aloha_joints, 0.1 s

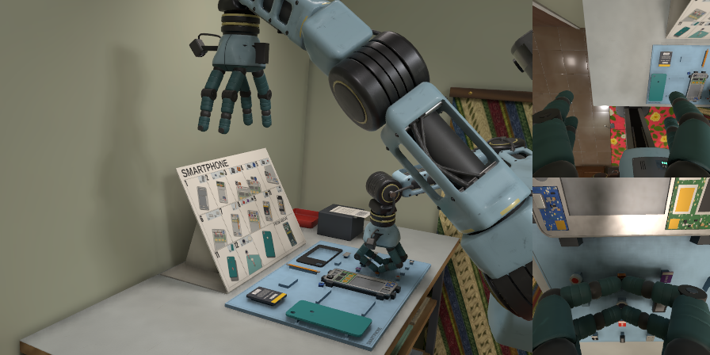R joints 109 75 -122 118 -99 82 -136, 402 -357 16, 0 -17 -99, 100 -1 0, 0, tips 19 -7 109, 19 8 110, -19 6 108, -19 -6 108. L joints 138 6 -127 35 -40 114 -66, 522 152 410, 0 0 -100, 0 -100 0, 112, tips 19 66 131, 19 -66 131, -19 -66 131, -19 66 131. Torso joints 602. Base. Camera 80 869 497, 46 -86 -21, -88 -48 5
[2.408, 0.112, -2.210, 0.613, -0.700, 1.995, -1.156, 1.00, 0.019, 0.066, 0.131, 0.019, -0.066, 0.131, -0.019, -0.066, 0.131, -0.019, 0.066, 0.131, 1.909, 1.313, -2.137, 2.067, -1.736, 1.437, -2.374, 0.00, 0.019, -0.007, 0.109, 0.019, 0.008, 0.110, -0.019, 0.006, 0.108, -0.019, -0.006, 0.108, 0.602, 0.000, 0.000, 0.000]

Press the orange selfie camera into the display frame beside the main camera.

[2.408, 0.112, -2.210, 0.614, -0.700, 1.995, -1.155, 1.00, 0.019, 0.066, 0.131, 0.019, -0.066, 0.131, -0.019, -0.066, 0.131, -0.019, 0.066, 0.131, 1.909, 1.314, -2.137, 2.067, -1.736, 1.437, -2.374, 0.00, 0.018, -0.005, 0.107, 0.019, 0.003, 0.106, -0.019, 0.004, 0.107, -0.019, -0.004, 0.107, 0.602, 0.000, 0.000, 0.000]
